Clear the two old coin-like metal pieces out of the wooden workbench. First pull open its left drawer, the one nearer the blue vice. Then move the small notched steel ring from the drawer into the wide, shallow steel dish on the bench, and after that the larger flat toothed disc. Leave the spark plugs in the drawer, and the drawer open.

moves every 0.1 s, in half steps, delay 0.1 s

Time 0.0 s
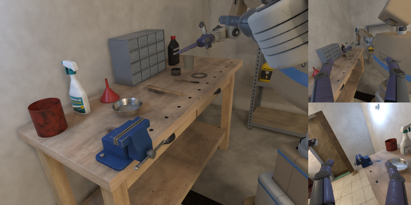C526 R536551487430507429437541566126t500426646i500574647e606497528 L552515363530507595595509470126t500575646i500426647e583532278

R504496498 L504498498
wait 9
R502502498 L504502498
R502510498e508516504 L504510498e494514506
R502522498e514530503 L504524498e490530510
R504536498e514542503 L504536500e490542510
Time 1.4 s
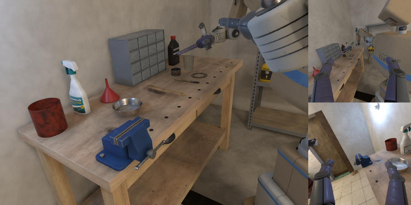C526 R536554487430507429437541566126t500426646i500574647e607500528 L552518362530507595595509470126t500575646i500426647e582535279

R504544498e508550504 L504546500e492548508
R502550498e506554504 L502550498e494552506
R502548498e504554502 L502550498e494552506
R502546498e504550502 L504546498e494550506
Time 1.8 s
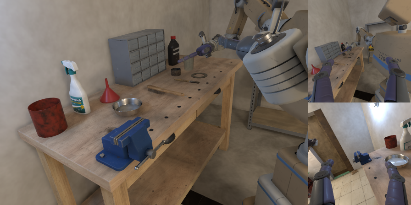C526 R535565486430507429437541566126t500426646i500574647e609510529 L551528363530507595595509470126t500575646i500426647e581546280

R504542500e504546502 L506544498e494548504
R504538500e504544500 L504540498e494544504
R502540498e502544500 L504542500e494546504
R502544498e502548500 L504544498e494548504
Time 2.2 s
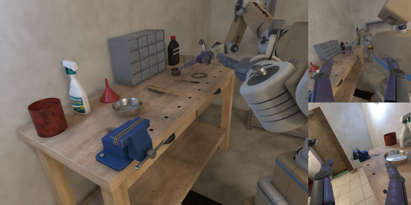C526 R536574487430507429437541566126t500426646i500574647e610520529 L552538363530507595595509470126t500575646i500426647e580556281

R502540498e502544500 L504540498e494546504
R504538498e502542500 L504538498e494544504
R504538498e500542500 L504538500e494544504
R502538498e502542500 L504540500e494546504
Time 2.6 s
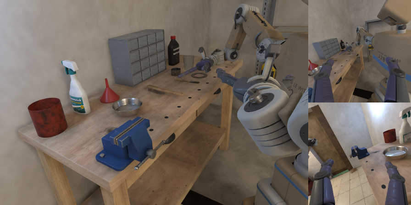C526 R536583487430507429437541566126t500426646i500574647e610529529 L552546363530507595595509470126t500575646i500426647e579566282

R502540498e502544500 L504540498e492546504
R504536498e504542498 L504536498e492544504
R504528498e506536496 L504530498e490540506
R502516498e508526496 L504520500e492530506
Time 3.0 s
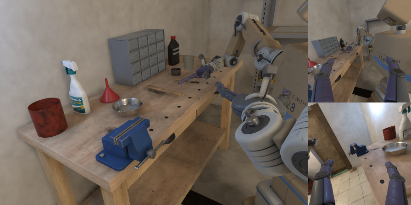C526 R536591486430507429437541566126t500426646i500574647e611537529 L552555362530507595595509470126t500575646i500426647e577576282

R502502500 L504504498e494510504
hold
hold
L504500500
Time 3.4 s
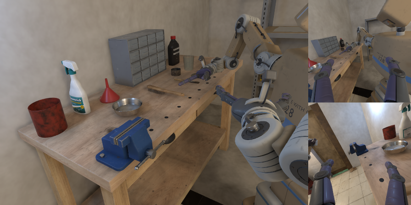C526 R536592487430507429437541566126t500426646i500574647e612538528 L552555362530507595595509470126t500575646i500426647e577577283

hold
R502500494498500500500t500508500i500492500
R503506486492500496500t500512500i500488500 L504498498
R505514472484500493500t500511500i500489500
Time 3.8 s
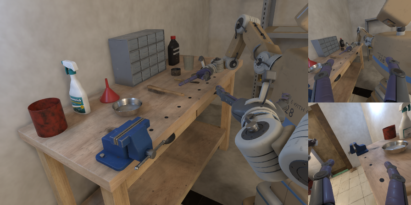C526 R536592486430506429437543565117t500433647i500567647e612539529 L552555363530507595595509470126t500575646i500426647e577578283

R506526454471500485500t500509499i500490499
R505538438461498480500t500506500i500489500
R504548424451496476500t500505500i500489500
R504554418447496474500t500506500i500488500
